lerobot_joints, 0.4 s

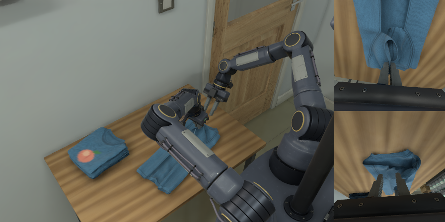R joints 45 59 36 80 -21 54 -100, 515 -260 90, -1 57 -82, -100 0 0, 28. L joints -8 79 39 75 -59 48 -25, 490 -155 94, 0 -31 -95, 100 0 0, 4. Torso joints 589. Base. Camera -76 630 1105, 50 -52 -69, -73 -68 -2
{"right_j1.pos": 45.2, "right_j2.pos": 59.3, "right_j3.pos": 35.7, "right_j4.pos": 80.5, "right_j5.pos": -20.9, "right_j6.pos": 54.1, "right_j7.pos": -99.9, "right_grip.pos": 26, "left_j1.pos": -8.0, "left_j2.pos": 78.7, "left_j3.pos": 38.6, "left_j4.pos": 74.6, "left_j5.pos": -58.5, "left_j6.pos": 48.3, "left_j7.pos": -25.3, "left_grip.pos": 3, "t1.pos": 589.1, "forward.pos": 0.0, "left.pos": 0.0, "turn_left.pos": 0.0}

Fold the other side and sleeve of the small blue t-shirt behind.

{"right_j1.pos": 45.2, "right_j2.pos": 59.3, "right_j3.pos": 35.6, "right_j4.pos": 80.5, "right_j5.pos": -20.9, "right_j6.pos": 54.1, "right_j7.pos": -99.9, "right_grip.pos": 26, "left_j1.pos": -9.4, "left_j2.pos": 75.1, "left_j3.pos": 38.1, "left_j4.pos": 80.8, "left_j5.pos": -58.7, "left_j6.pos": 46.5, "left_j7.pos": -20.2, "left_grip.pos": 4, "t1.pos": 589.1, "forward.pos": 0.0, "left.pos": 0.0, "turn_left.pos": 0.0}
